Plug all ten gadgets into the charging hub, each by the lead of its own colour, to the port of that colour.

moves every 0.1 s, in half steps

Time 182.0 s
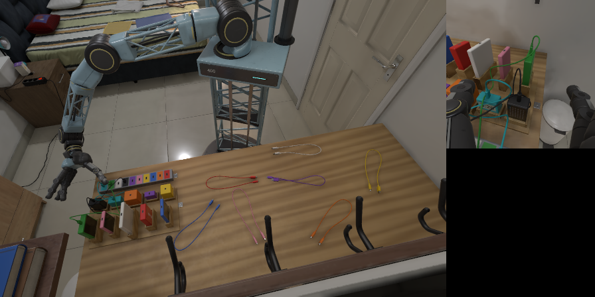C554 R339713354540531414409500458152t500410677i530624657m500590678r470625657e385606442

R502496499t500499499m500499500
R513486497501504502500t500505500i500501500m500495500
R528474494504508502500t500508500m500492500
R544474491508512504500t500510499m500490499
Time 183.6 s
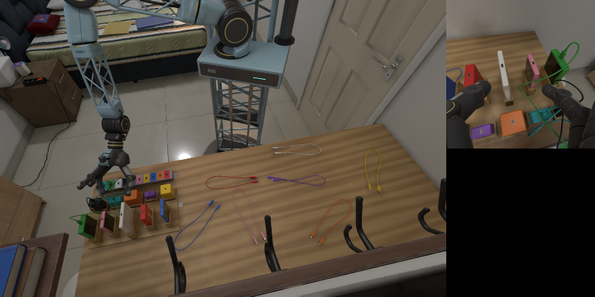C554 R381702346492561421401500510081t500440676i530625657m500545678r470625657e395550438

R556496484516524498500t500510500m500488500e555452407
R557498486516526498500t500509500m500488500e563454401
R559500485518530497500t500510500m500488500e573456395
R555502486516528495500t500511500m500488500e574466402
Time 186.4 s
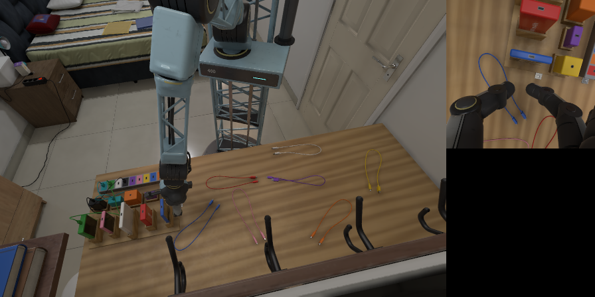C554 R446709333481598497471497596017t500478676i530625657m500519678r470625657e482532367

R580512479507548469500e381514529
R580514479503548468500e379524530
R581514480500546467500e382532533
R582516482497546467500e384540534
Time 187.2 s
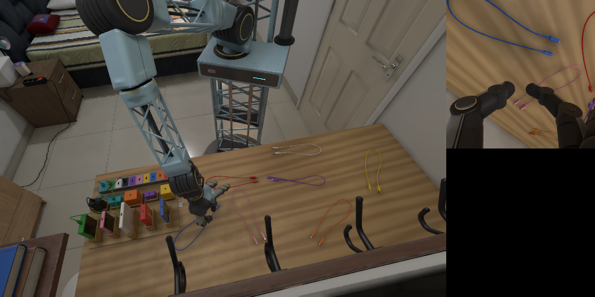C554 R483716326523597495540496592017t500478676i530625657m500519678r470625657e443545376

R592516482484546472500e470540500
R598518483482544473500e510528480
R602518482480544475500e553518457
R606518484480544477500e583518444
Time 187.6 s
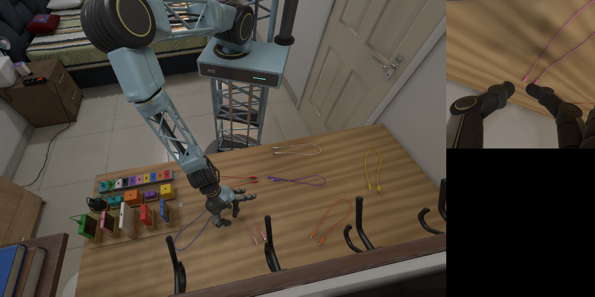C554 R504720321534590474568495573017t500478676i530625657m500519678r470625657e447551371

R606518484478542482500e601522437
R602520482478540484500e603536438
R585518485481532489500e583540451
R558518490487520493500e561536465
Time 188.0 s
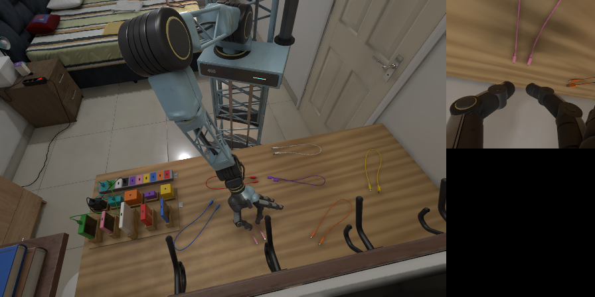C554 R526724318534581452585495552017t500478676i530625657m500519678r470625657e468557359

R538516493489514496500e555528473
R535518493492512496500e579520472
R531522494493508498500e583518474
R520528497e558524480
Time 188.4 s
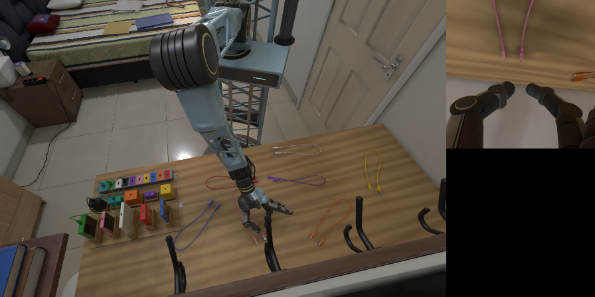C554 R533729316532577445589495544017t500478676i530625657m500519678r470625657e483562353

R506524501498502501500
R500510500500502500500
hold
hold
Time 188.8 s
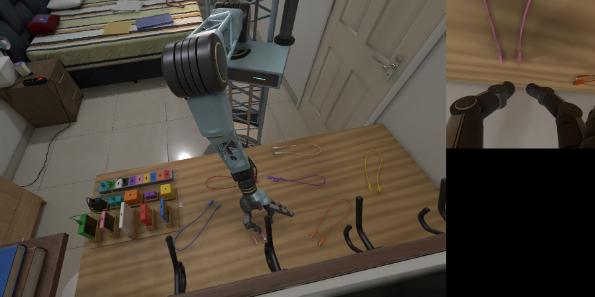C554 R534732316531577444590495543017t500478676i530625657m500519678r470625657e486565352

R500504500
R500528497
R502552493
R502566493
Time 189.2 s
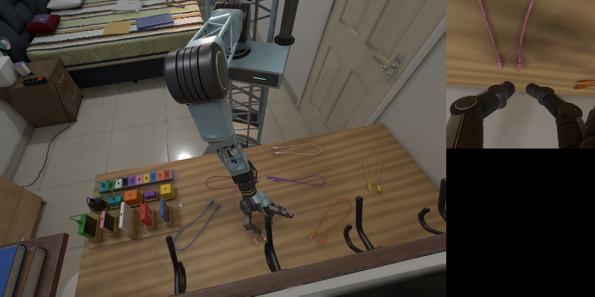C554 R534738315531577444590495543017t500478676i530625657m500519678r470625657e486571350

R500564497
R500550500
R501532502
R501514502
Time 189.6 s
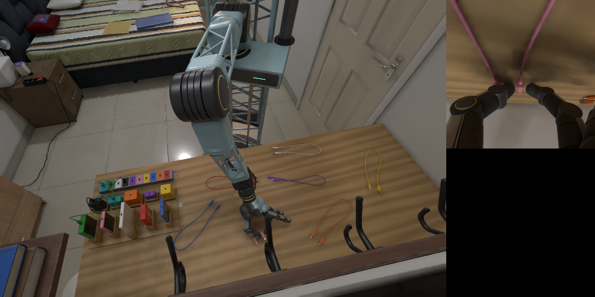C554 R534748315531577444590496543017t500479676i530625657m500519678r470625657e486582348

hold
hold
Rt500503500m500496500
Rt500504500m500495500
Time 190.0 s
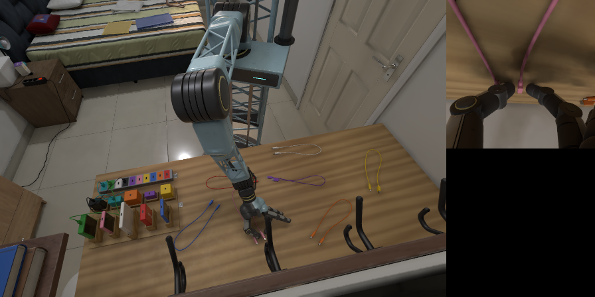C554 R534748315530577444590496544016t500479676i530625657m500518678r470625657e487582348

Rm500495500
Rt500504500m500495500
Rt500505500m500495500
Rm500495500
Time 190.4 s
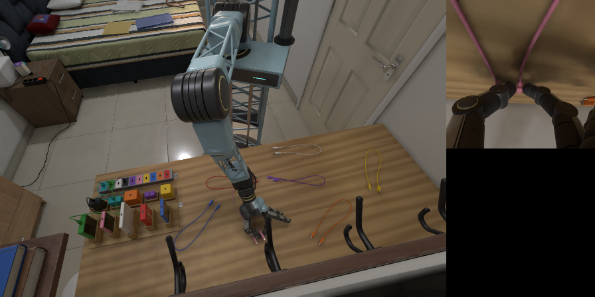C554 R534748315530577444590496543008t500481676i530625657m500512678r470625657e487582348

Rt500505500m500494500
Rt500506498i500499501m500491496r500499501
Rt500518492i500495504m500473485r500496503
Rt500530484i500493506m500459471r500493506
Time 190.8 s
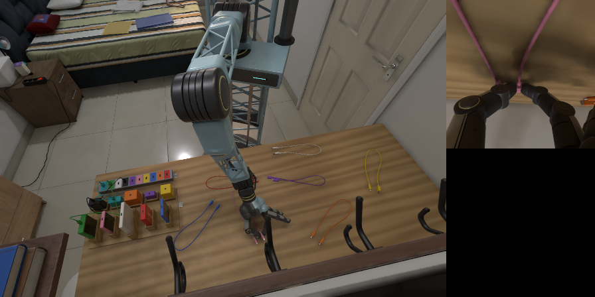C554 R534748315530577444590496543004t500482676i530624658m500509678r470624658e487582348

Rt500533482i500493506m500456468r500492507
Ri500492506m500455468r500492506
Ri500492506r500492506
R501504502i500492506r500492506
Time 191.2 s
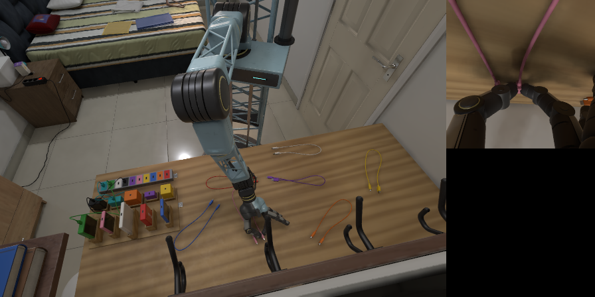C554 R534749315530577444590496543002t500484675i530615665m500509677r470614666e487582348

Ri500492505r500492505
Ri500514488r500513489
Ri500517485r500511491
Rr500515488
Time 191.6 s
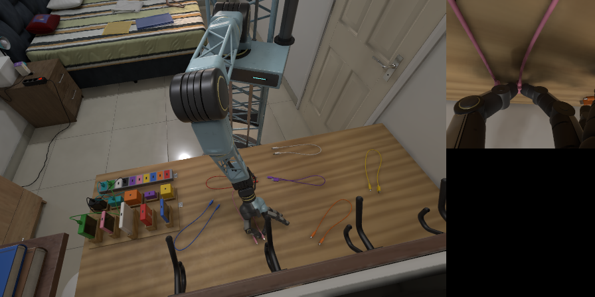C554 R534749315531577444590496543001t500484675i530623659m500509677r470618662e486582348

Ri500508492r500508493
Ri500500501
Ri500497503
Ri500496504
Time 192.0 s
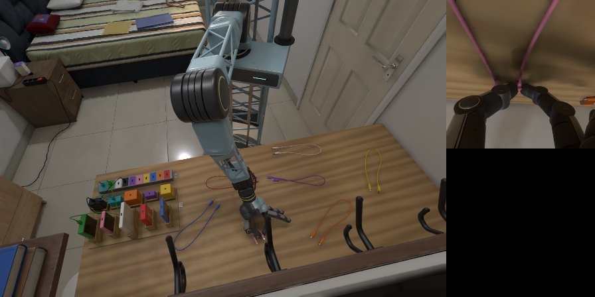C554 R534749315531577444590496544001t500484675i530628654m500509677r470625656e487582348

hold
hold
hold
R501482502
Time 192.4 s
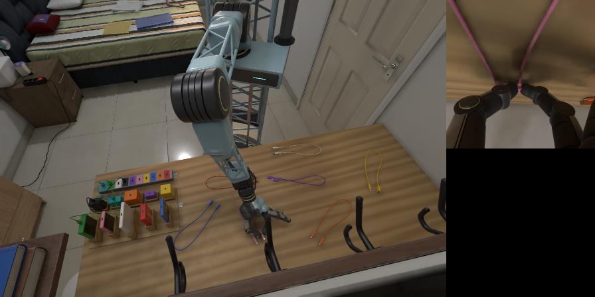C554 R534748315531577444590496544001t500484675i530624658m500509677r470626656e487582348

R501458502499498498500
R498428504498492497500
R493408511494484495500
R489392516489480493500
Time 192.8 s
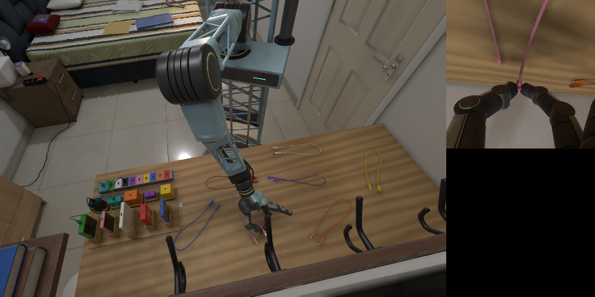C554 R534732317537574444586495550001t500484675i530624658m500509677r470626656e482570351

R489382519487482490500
R490376520487488493500
R490376523488492494500
R491376525489492496500
